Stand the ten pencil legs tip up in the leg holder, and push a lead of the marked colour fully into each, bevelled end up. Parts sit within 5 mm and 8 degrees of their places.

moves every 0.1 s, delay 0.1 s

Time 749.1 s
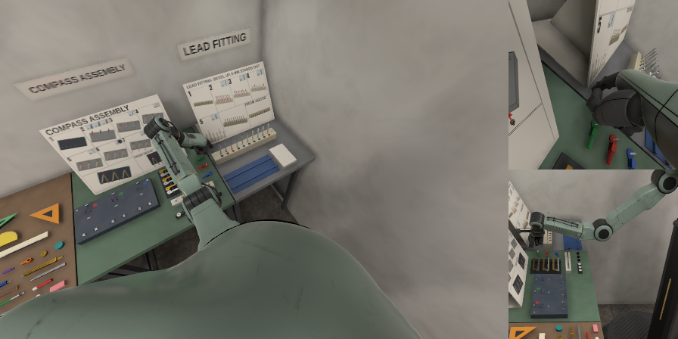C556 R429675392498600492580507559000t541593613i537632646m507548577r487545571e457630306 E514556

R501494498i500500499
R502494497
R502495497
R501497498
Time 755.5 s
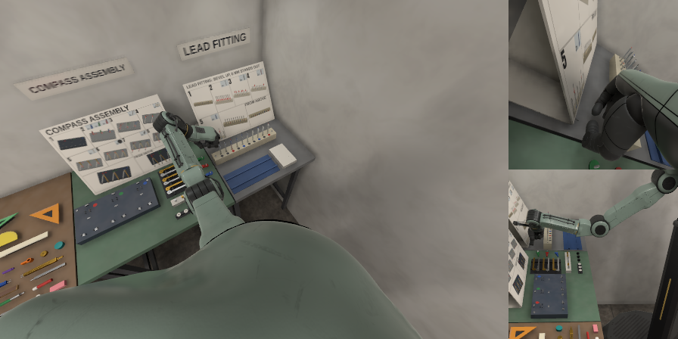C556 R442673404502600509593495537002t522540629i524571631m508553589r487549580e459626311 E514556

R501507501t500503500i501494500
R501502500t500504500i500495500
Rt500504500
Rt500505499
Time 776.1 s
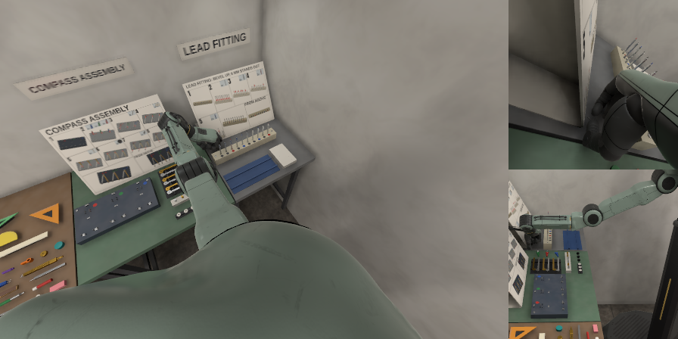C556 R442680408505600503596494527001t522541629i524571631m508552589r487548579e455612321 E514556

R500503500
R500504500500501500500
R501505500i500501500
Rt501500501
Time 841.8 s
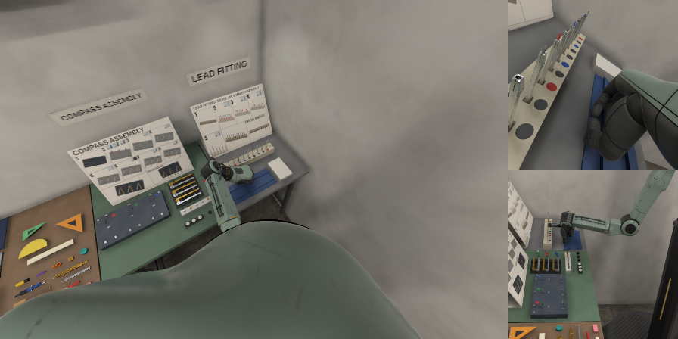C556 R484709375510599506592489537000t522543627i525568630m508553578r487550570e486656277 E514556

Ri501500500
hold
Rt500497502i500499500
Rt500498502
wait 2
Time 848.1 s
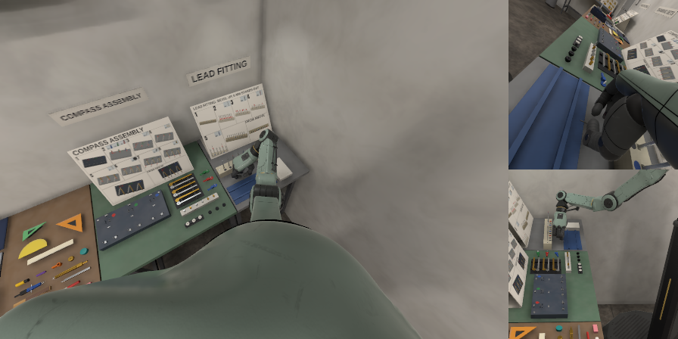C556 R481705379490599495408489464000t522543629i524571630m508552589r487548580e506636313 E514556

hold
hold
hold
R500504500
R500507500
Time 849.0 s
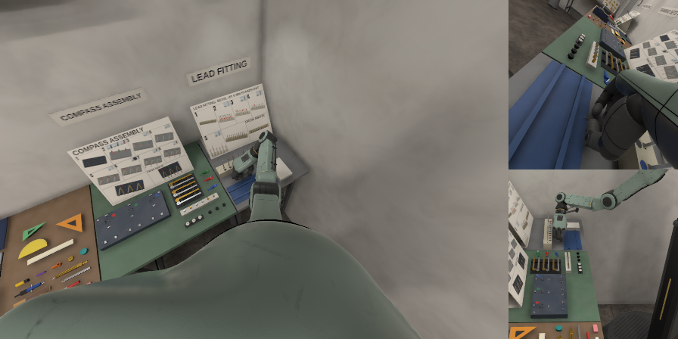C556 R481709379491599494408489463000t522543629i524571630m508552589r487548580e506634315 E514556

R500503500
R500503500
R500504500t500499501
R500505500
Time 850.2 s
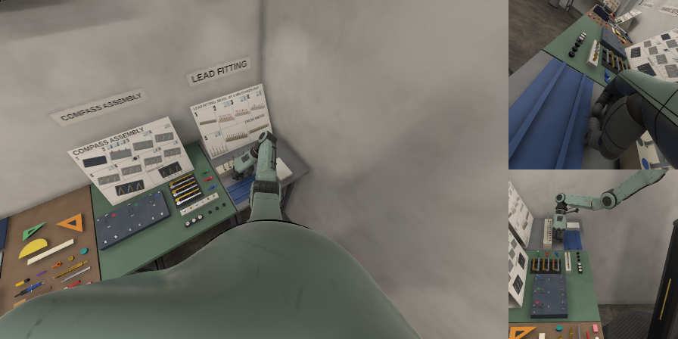C556 R481710380491599495408490463000t523544628i524571630m508552589r487548580e506633316 E514556

R499501499
R499499499t498495504
R500499500t498495503
hold
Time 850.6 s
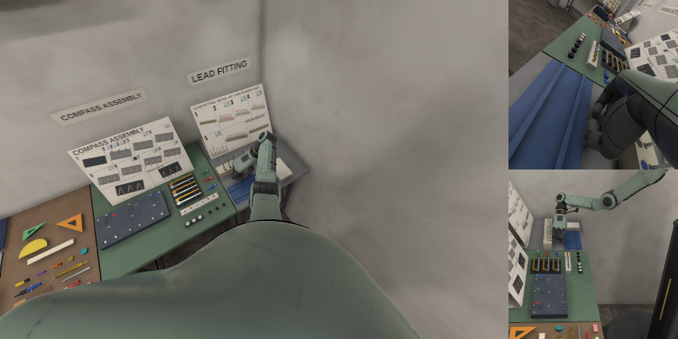C556 R481709379491599495408490463000t522542630i524571630m508552589r487548580e506634315 E514556

R500500500t500499499
R500500500t501501498
R500502500t501503498
R500502500
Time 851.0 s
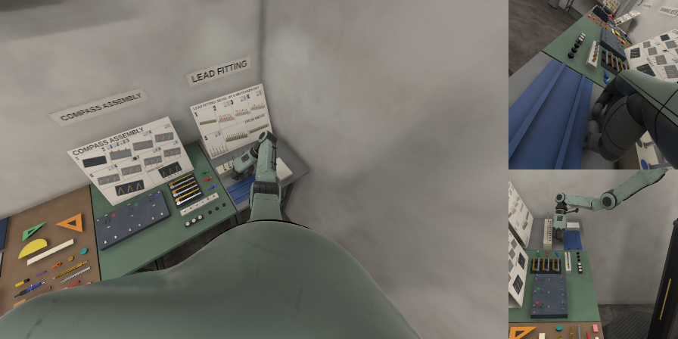C556 R481709379491599494408489463002t522540630i524571630m508552589r487548580e506634315 E514556

R500502500t501502499
R500503500
hold
hold
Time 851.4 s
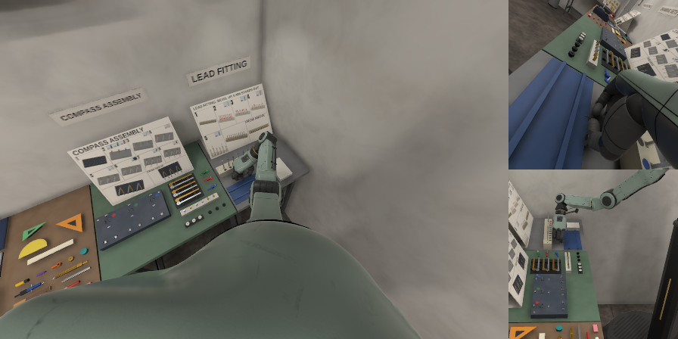C556 R481710379491599495408489463000t522543628i524571630m508552589r487548580e506633316 E514556

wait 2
R500500499
hold
R500500500
Rt501499501
hold
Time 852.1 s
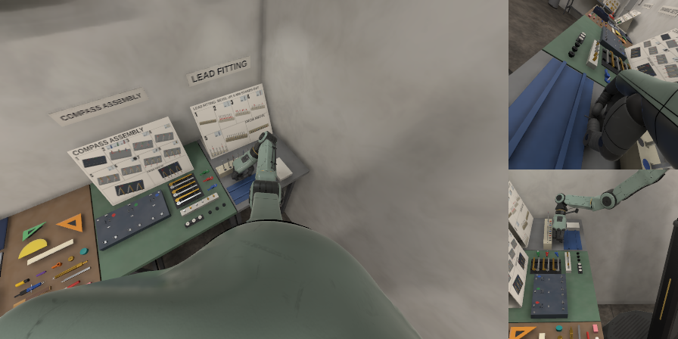C556 R481710379491599494408489463000t522543628i524571630m508552589r487548580e506633316 E514556

Rt501500501i500499501
Rt500504500i500495500
hold
Rt500504500i501495500
Rt500503500i500495500
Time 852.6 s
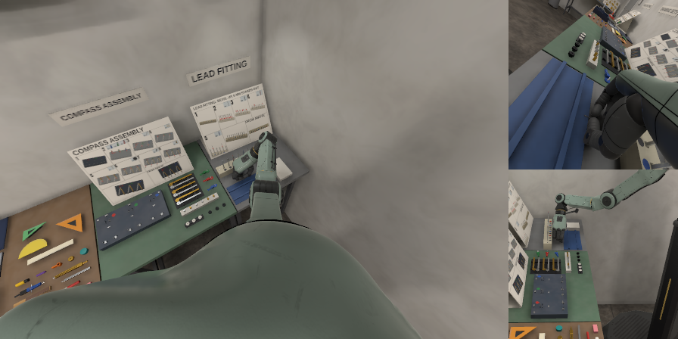C556 R481710379491599494408489463000t522546628i525567631m508552589r487548580e506633316 E514556

R500499500t500503500
Rt500501499i500498499
Rt501503498i501497498m500500497r500501497
Ri501496498m500500496r500500496
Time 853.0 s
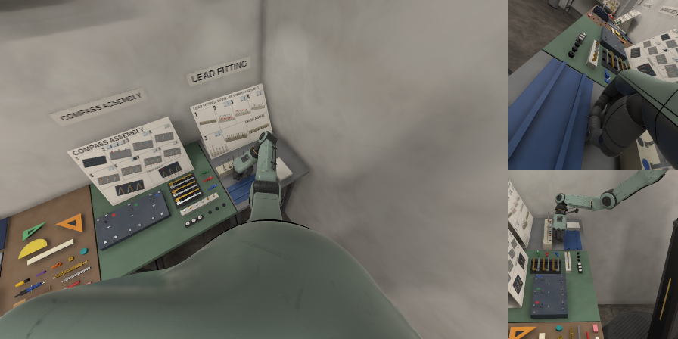C556 R481710379491599495408489463000t522549629i525563631m508552589r487548580e506633316 E514556

Rm500500496
Rm500500496r500500497
R500499500m500500496r500500497
R500498500m500500496r500500497
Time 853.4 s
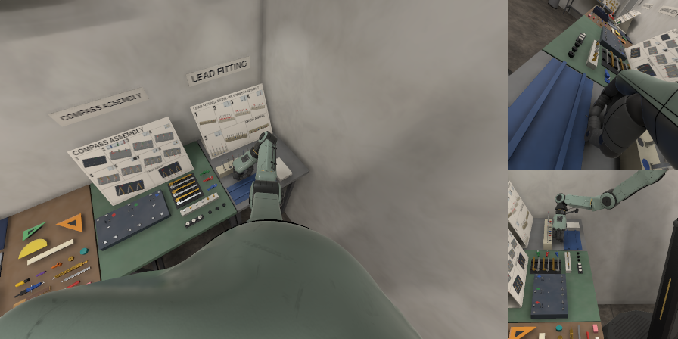C556 R481710379491599495408489463000t522548628i526562631m508553584r487548575e506633316 E514556

Rm500500496r500501497
R500498500r500501497
Rm500501498
R500499500r500501498
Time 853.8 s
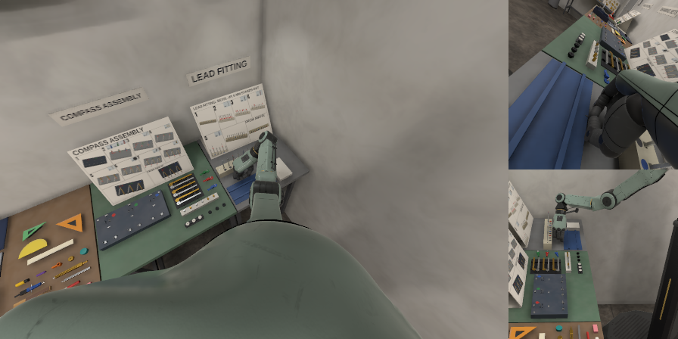C556 R481709379491599495408489463000t522548628i526562631m508553579r487549571e506634316 E514556

hold
hold
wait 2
R501499498
R502499496
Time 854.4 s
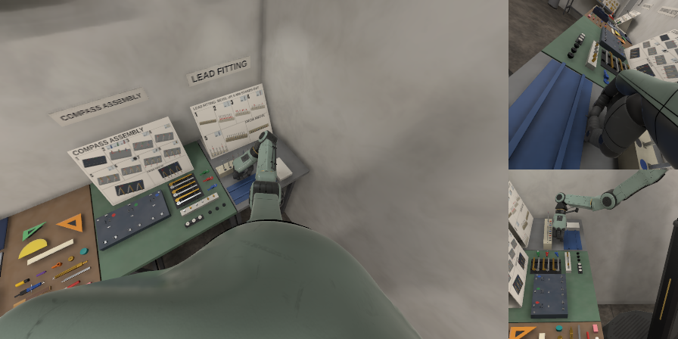C556 R481709379491599495408489463000t522548628i526562631m508554578r487550569e506634316 E514556

R503500495
R503501495
R503500495
R503500496
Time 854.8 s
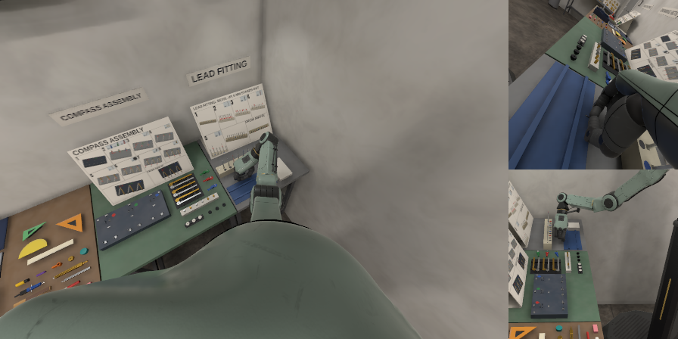C556 R482709377491599495408489463000t522548628i526562631m508554578r487550569e506636313 E514556

R502500496
R501500497
R501500498
hold
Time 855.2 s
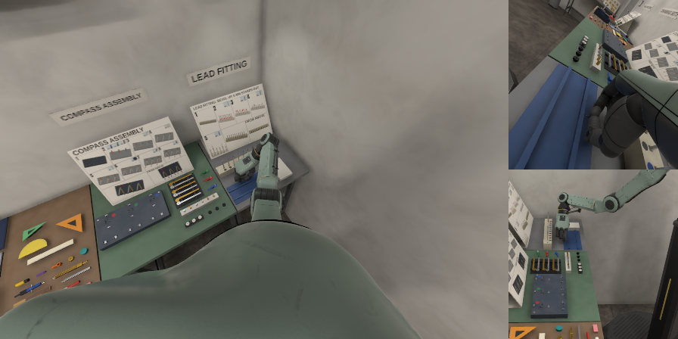C556 R483709376491599495408489463000t522548628i526562631m508554578r487550569e507638311 E514556

R501500499
R501500498
hold
R501500499
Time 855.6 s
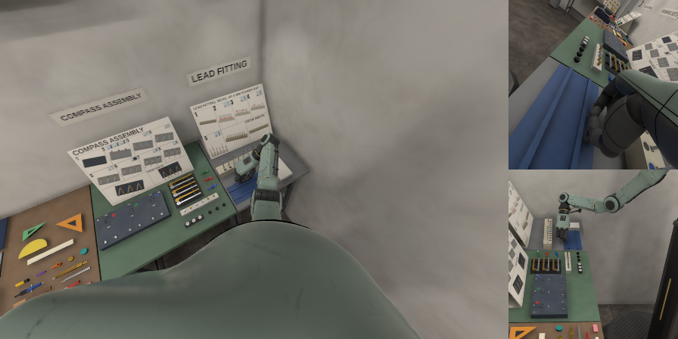C556 R483709375491599495408489463000t522548628i526562631m508554578r487550569e507638310 E514556

R501500499
hold
R500500499
hold
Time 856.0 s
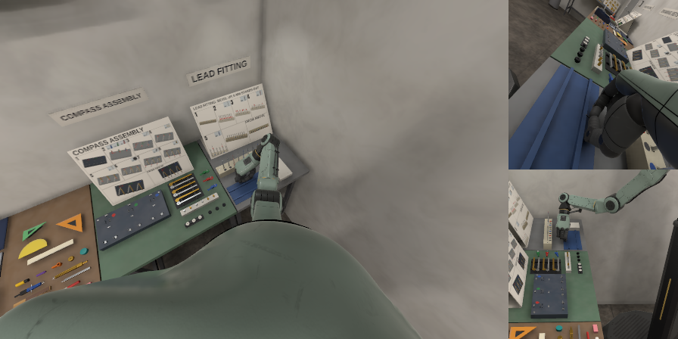C556 R484709375491599495408489463000t522548628i526562631m508554578r487550569e507638310 E514556

R500500499
hold
hold
hold
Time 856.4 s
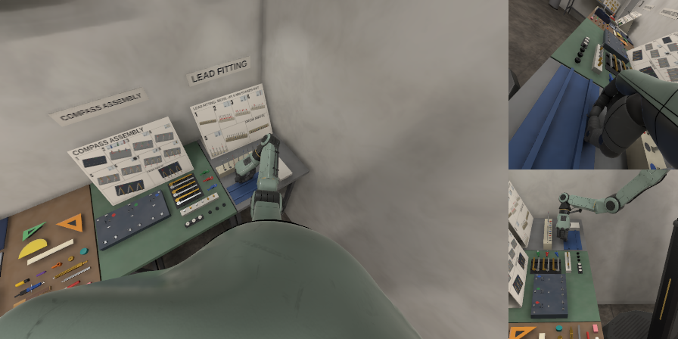C556 R484709374491599495408489463000t522548628i526562631m508554578r487550569e507639310 E514556

R500499500
R500499501
R499499501
R499500502
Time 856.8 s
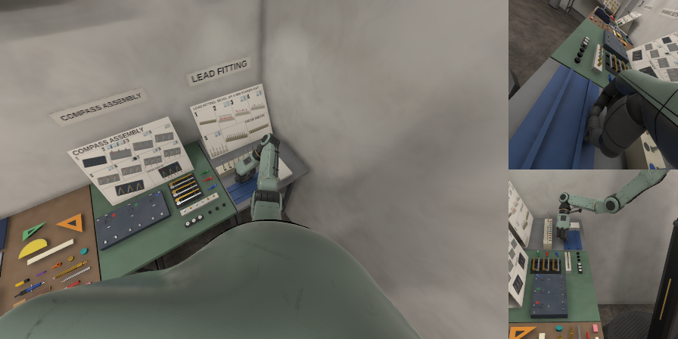C556 R484708375491599495408489463000t522548628i526562631m508554578r487550569e507639310 E514556

R498500503r500501500
R498499504
R498499504
R498500503
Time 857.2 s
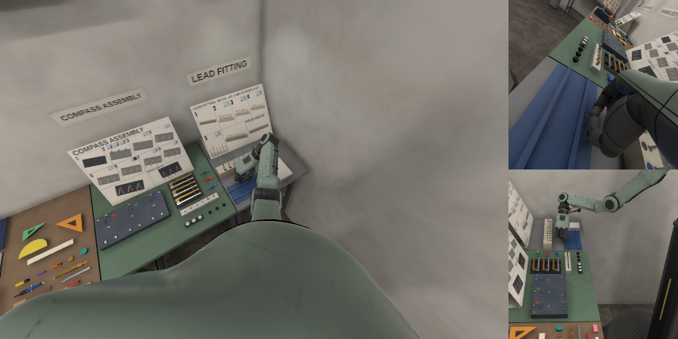C556 R483708376491599494408489463000t522548628i526562631m508554578r487551569e507638311 E514556

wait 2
R500500500
hold
R500500500501500500500
R501500499506500503500i500497498
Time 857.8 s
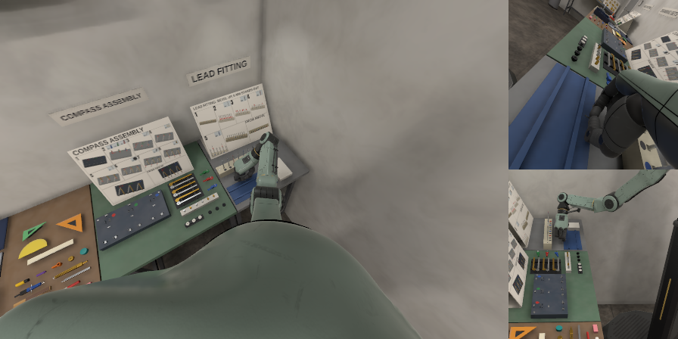C556 R482708377491599495408489463000t522548628i526562631m508554578r487551569e507637312 E514556

R501499498511500507500
R501499497513500509500r500499501
R502500497513500508500m500500501
R502501497t501503499
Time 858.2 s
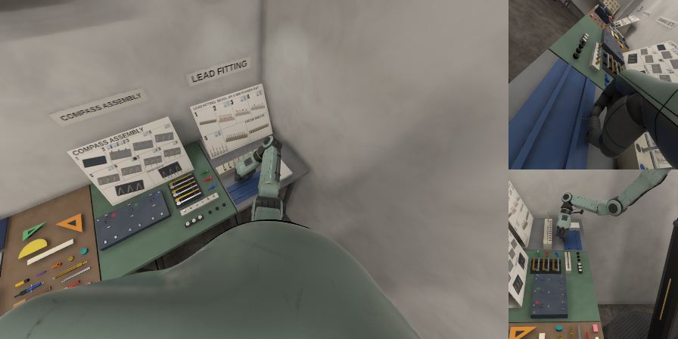C556 R482708377482598508409487462000t522548628i525562631m508554578r487551569e508643304 E514556

R502501498502500501500
R501500499
hold
R501499499r500500501
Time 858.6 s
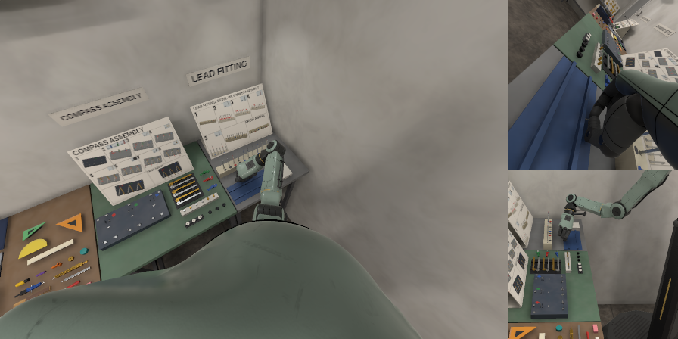C556 R483708376479597515409486461000t522548628i525563631m508554579r487550570e509646300 E514556

R501500498
hold
R500500499m500499501
hold
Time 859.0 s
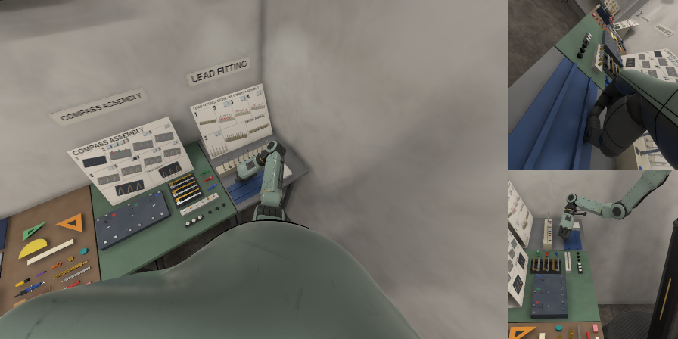C556 R483708375479597515409486461000t522548628i525563631m508554579r487550571e509646299 E514556

R501500499
hold
hold
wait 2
R499500501
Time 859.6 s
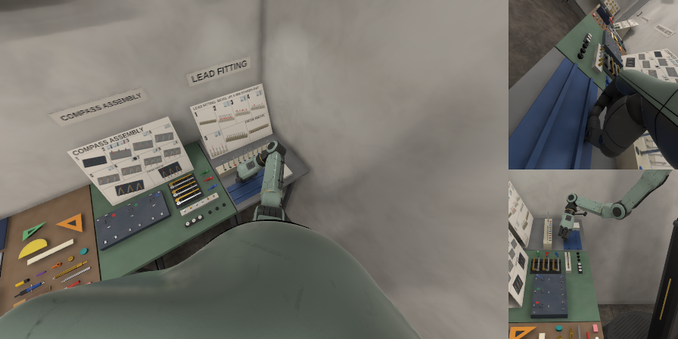C556 R484708375479597515409486461000t522548628i525563631m508553580r487550571e509646299 E514556

hold
R499500501
R499500501
hold
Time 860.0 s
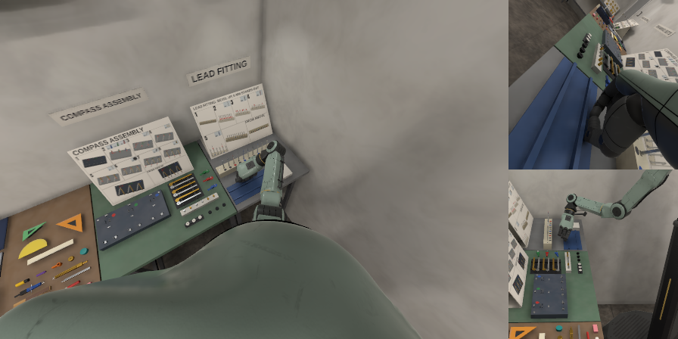C556 R483708375479597515409486461000t522548628i525563631m508553580r487550571e509646299 E514556

R499500502
R499500502
R499499502
R499499502
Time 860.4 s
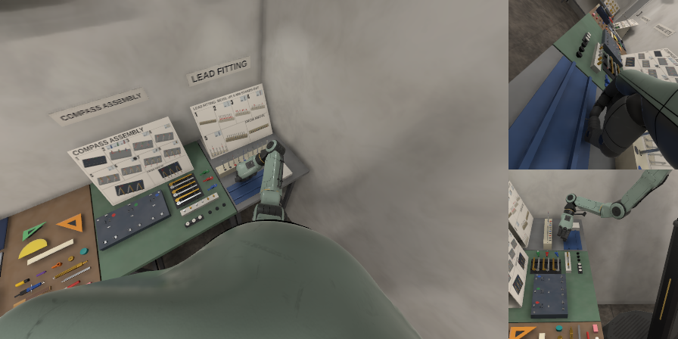C556 R483708376479597514409486461000t522548628i525563631m508553580r487550571e509646300 E514556

R499500502
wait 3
Rt500502499i500498499m500500501r500500501
R500499500t501499499i500502499m500500503r500499504
Rt500496500i499506500m500500505r500499506
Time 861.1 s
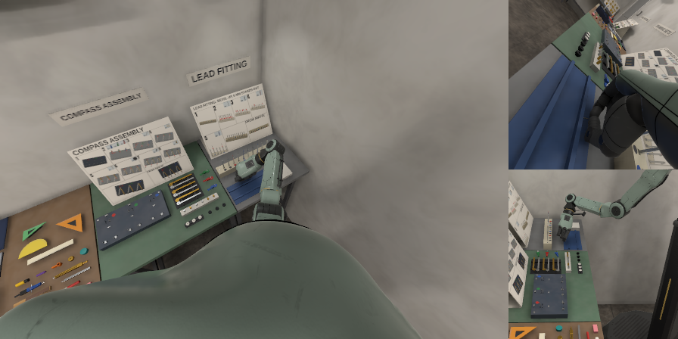C556 R482708377479597515409486461000t522548628i525563631m508553580r487550571e508645301 E514556

Rt500495501i499507500r500499506
Rt500496501m500500503r500499505
Rm500500503
hold
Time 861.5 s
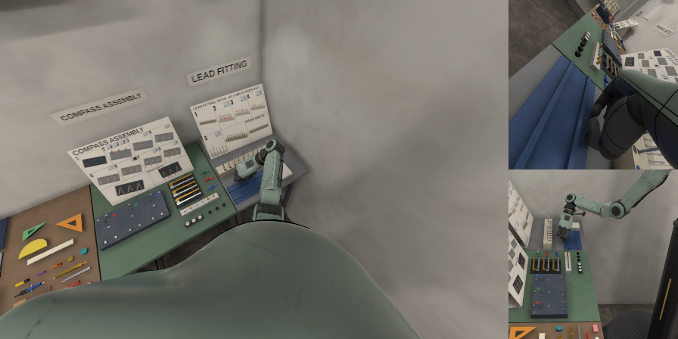C556 R482708377479597515409486461000t522543629i524570631m508552585r487549579e508645301 E514556

Rm500500503
R500499500499500499500
R500498500495500497500
R499496501491500495500
R498494503489500493500
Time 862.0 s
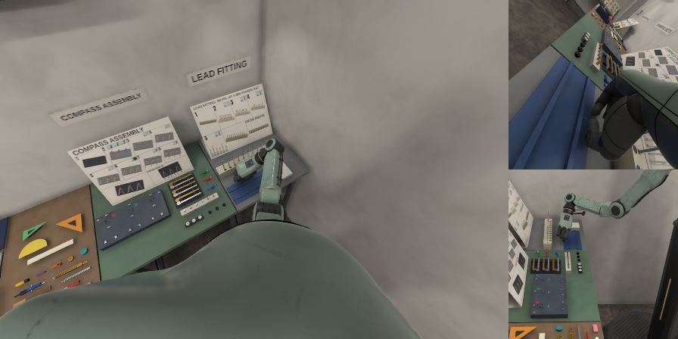C556 R482708377481597512409487461000t522543629i524571631m508552589r487548580e508644302 E514556

R498494503489500493500
R499495502491500495500
R500497501494500497500
R500498500
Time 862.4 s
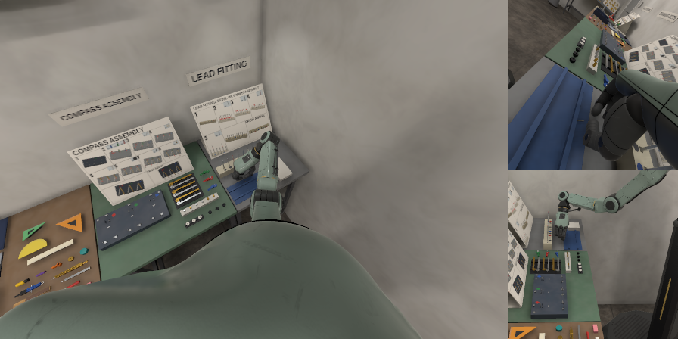C556 R482706377490599496408489463000t522542629i524571631m508552589r487548580e507638311 E514556

hold
hold
hold
R501500498500496500500t500499500i500501500
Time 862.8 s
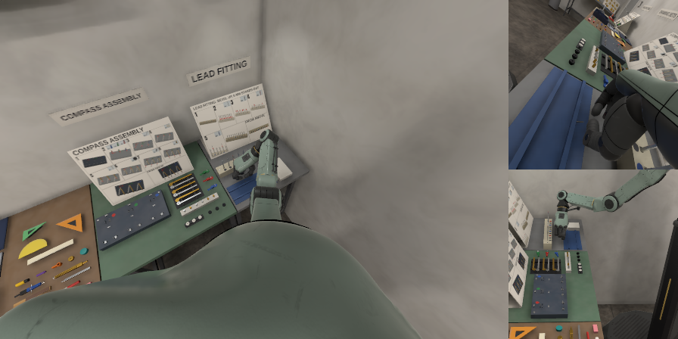C556 R482705377491599494408489463000t522542629i524571631m508552589r487548580e506637312 E514556

R502501496500492500500
R502502496500491500500
R502502496500491500500
R502503497500493500500
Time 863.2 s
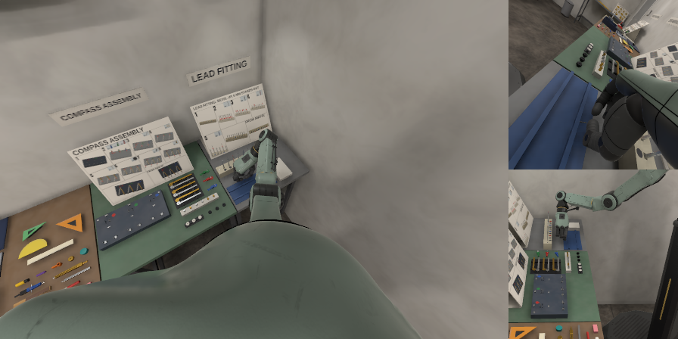C556 R483706375491599493412489453001t522542629i524571631m508552589r487548580e506635314 E514556

R501505497500495500500
R501506498500497500500
R501505500
R500504500
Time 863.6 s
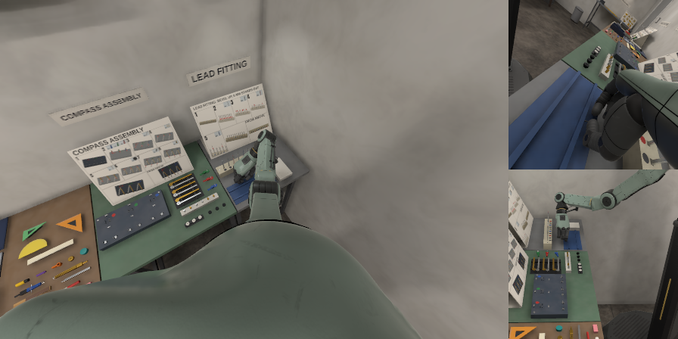C556 R484708374492599493416489447001t522542629i524571631m508552589r487548580e506633316 E514556

R500504500
R500504500
R500503500
R500504500
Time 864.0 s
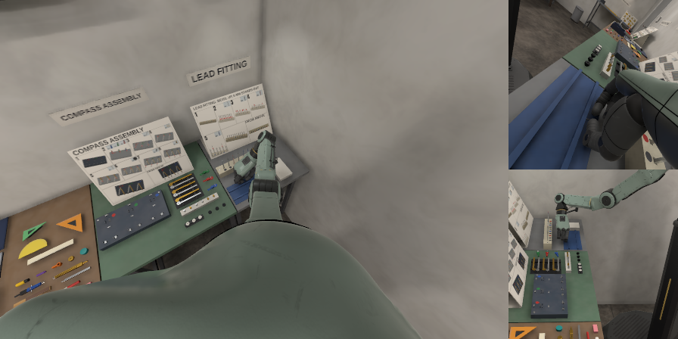C556 R484709375492599493416489447000t522542628i524571631m508552589r487548580e506633317 E514556

hold
R499504499
Rt500498502
hold
Rt500497502
Rt499499502i500498500
Rt499503501i500495500
hold
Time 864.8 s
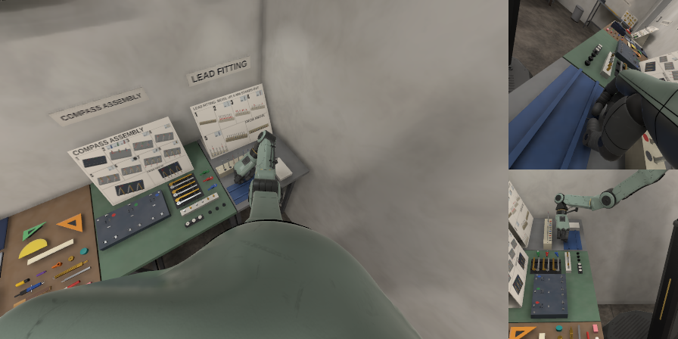C556 R484709375492599493416490447000t523543627i524571631m508552589r487548580e505632317 E514556

Rt500503501i501495500
Rt500502501i500496500
Rt500502501i500496500
Rt500502501i500498501
